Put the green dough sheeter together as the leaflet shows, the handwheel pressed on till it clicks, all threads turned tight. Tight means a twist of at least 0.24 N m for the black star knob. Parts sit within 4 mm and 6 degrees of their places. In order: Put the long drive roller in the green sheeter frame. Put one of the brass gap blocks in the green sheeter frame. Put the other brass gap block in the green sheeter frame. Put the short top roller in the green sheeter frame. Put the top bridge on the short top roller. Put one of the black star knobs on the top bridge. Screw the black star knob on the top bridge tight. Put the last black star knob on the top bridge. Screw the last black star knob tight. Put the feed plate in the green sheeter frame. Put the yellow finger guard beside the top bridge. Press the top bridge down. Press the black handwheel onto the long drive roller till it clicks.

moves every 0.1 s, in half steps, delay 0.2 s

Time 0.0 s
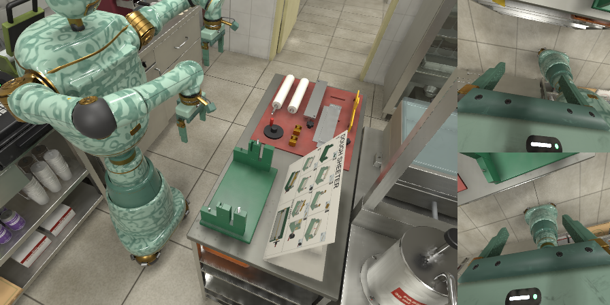C549 R476666421500600499455500410110e431603366 L489649511499600500456500410110e462611576

hold
R498490498500502500500
R497476496500504500500
R490454488500508500500 L498498500
R478434472500512500500
R466426451500516500500
R455430435500520500500
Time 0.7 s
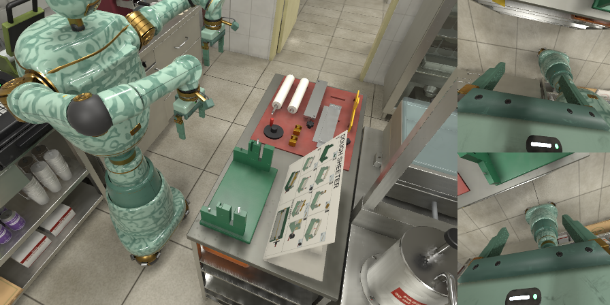C549 R475659420500600500452500412110e429600365 L489649511499600500456500410110e462611576

R449440424500524500500
R446450421500524502500
R444456419498526502500
R441458416498526502500
R441464414500526502500
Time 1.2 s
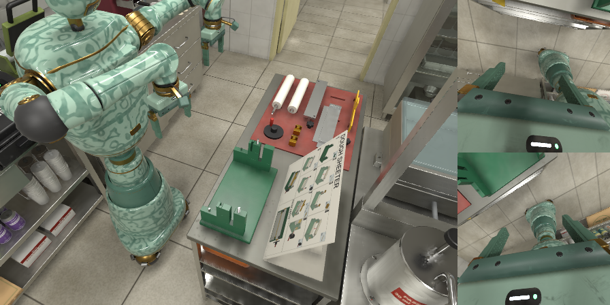C549 R463643402501600500436501424110e414590351 L489649511499600500456500410110e462611576

R441468414500528502500
R438468412498530500500
R439470414498528500500
R438474412498526502500
R440476412498526502500
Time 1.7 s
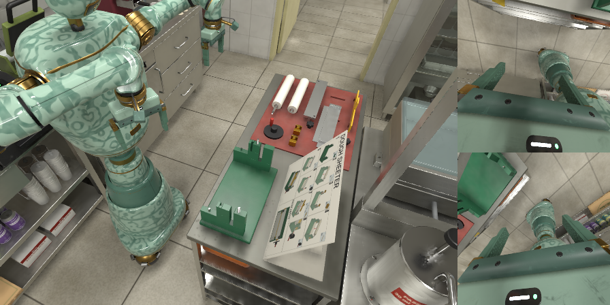C549 R449635381501600500420501440110e391588338 L489649511499600500456499410110e462611576

R440480410500526502500
R438484410500526502500
R438496412498524502500
R441510414498522500500
R452526430498518500500
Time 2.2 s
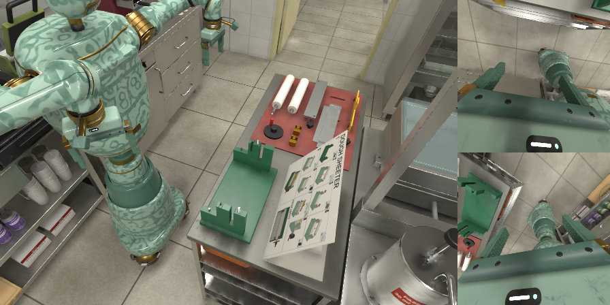C549 R431629356500600501407501463110e368591331 L489649511499600500456500410110e462611576

R466538451498514502500
R483538475498508502500 L500500500
R494530489498506500500
R497520496
R498512498
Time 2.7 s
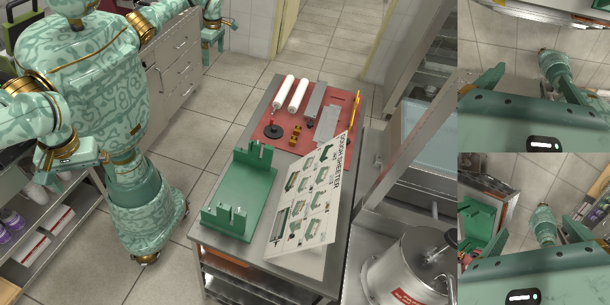C549 R422636343500600501403500475110e354600329 L489649511499600500456500410110e462611576

R500506500
R500502500
hold
hold
R500500500 L500500500
R500510500e506518497 L500510500e504518499
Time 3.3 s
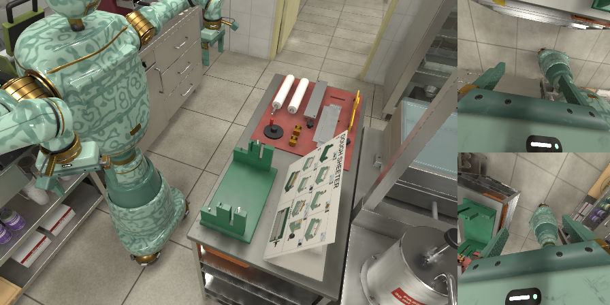C549 R422639342500600500403500476110e353602328 L489649511499600500456500410110e462611576

R500526500e509540494 L500526500e508540498
R502544500500502502500e509558492 L500544500e508556498
R502554500e509564492 L502554498e508562498
R500556500e507566493 L502556500e508562498
R500550500e505564493 L500550500e506558499
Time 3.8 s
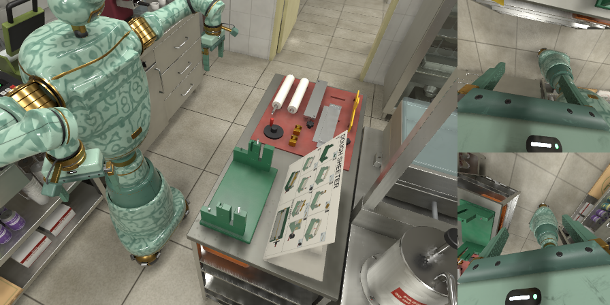C549 R422646342500600500403500476110e354609327 L489656511499600500456500410110e463618576

R498544500e505560493 L498544500e506556499
R498542500e505558493 L498542500e506554499
R498542500e507558493 L498542500e506554499
R498530500e507552495 L498530500e507548497
Re505532493 Le504528499
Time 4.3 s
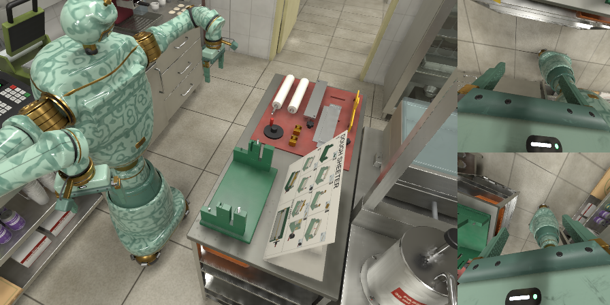C549 R422659342500600500403500476110e356626325 L489669511499600500456500410110e465634575

hold
hold
R498502502500500500500
L500502500
hold
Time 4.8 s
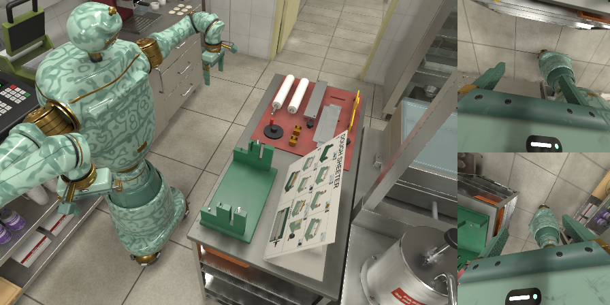C549 R422661342500600500403500476110e357633324 L489672511499600500456500410110e466640575

B502502495
B507505486
R500500500 B514509474
B520512463
B524515454
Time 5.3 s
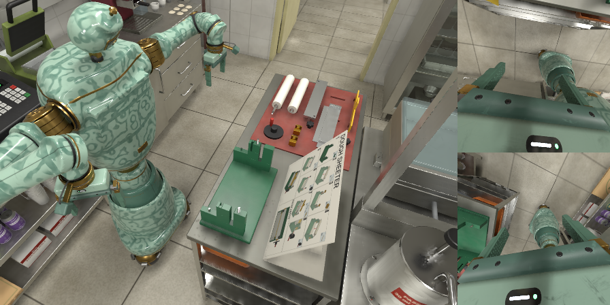C549 R421662342500600500402500478110e356633325 L490672509499600500454500411110e469640574

B527516448
B530517444
B530518444
B528517446
B525515452
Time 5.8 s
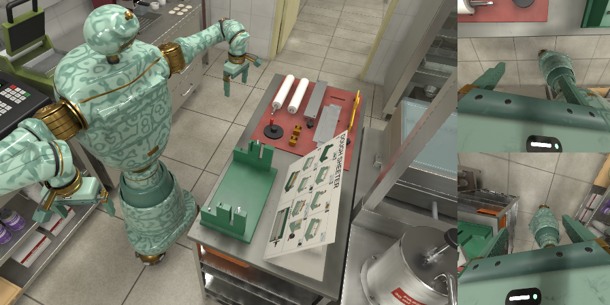C549 R414662337500600500400500497110e348633332 L514672488499600500438500421110e501640558

B521513460
B515510472
B509506483
hold
hold
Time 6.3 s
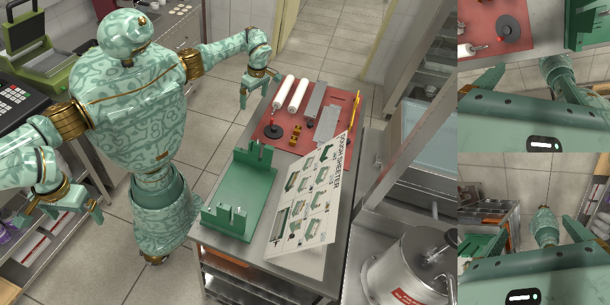C549 R409662334500600500401500511110e342633340 L530672469499600501428500431110e529640539

hold
hold
hold
hold
hold
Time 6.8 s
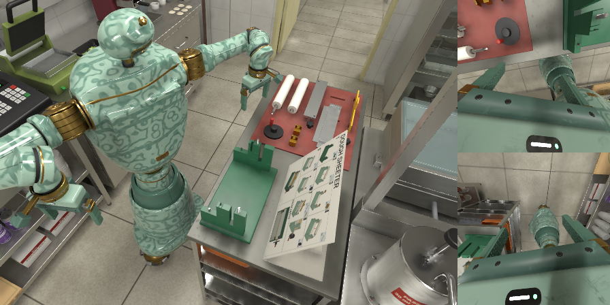C549 R409662334500600500401500512110e342633340 L530672469499600500427500432110e531640537

E507500
E528500
E556500
E576500
E575500
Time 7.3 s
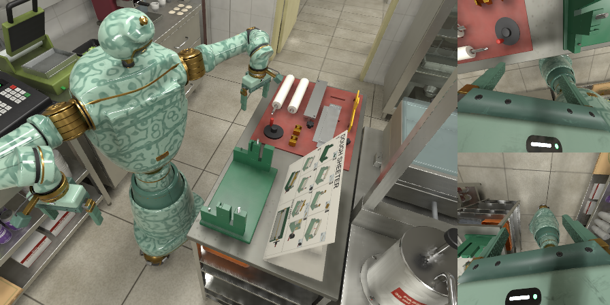C549 R409662334500600500401500512110e342633340 L530672469499600500427500431110e531640537

E552500
hold
hold
hold
hold
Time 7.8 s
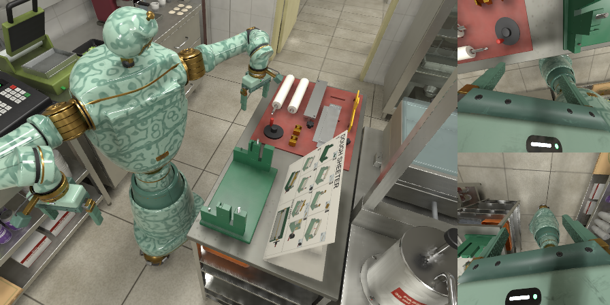C549 R409662334500600500401500512110e342633340 L530672469499600500427500431110e531640537

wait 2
L511490502500504500460
L527484503500508500460
L557484512500516500474
L584492523500526500500
L596500537500532500500
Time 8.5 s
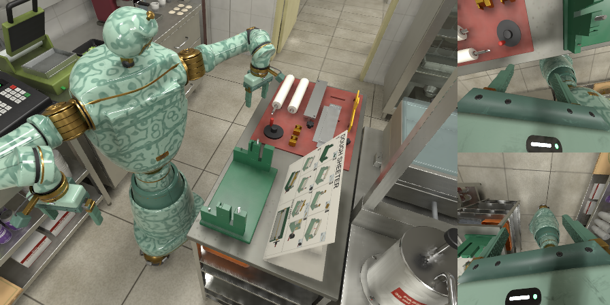C549 R409662334500600500401500512110e342633340 L533670469499600500425500434070e531640537

L598506547502536498500
L590510558502538498500
L580514567500538498500
L569516575500538498500
L560520582502538498500
